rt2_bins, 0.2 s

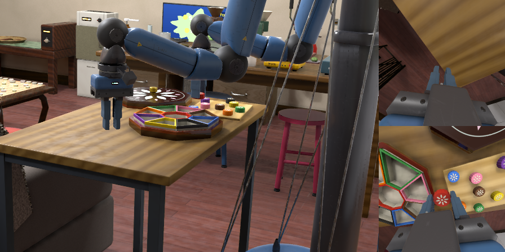R 410 4 84, 0 -1 -100, 26 -97 1, 42. L 280 540 100, 0 0 -100, -47 -88 0, 16. Base. Camera -706 1530 480, 58 -77 -26, -79 -61 5

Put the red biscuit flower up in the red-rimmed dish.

0 119 170 128 128 128 130 144 128 128 128 128 128 128 211 128 128 128
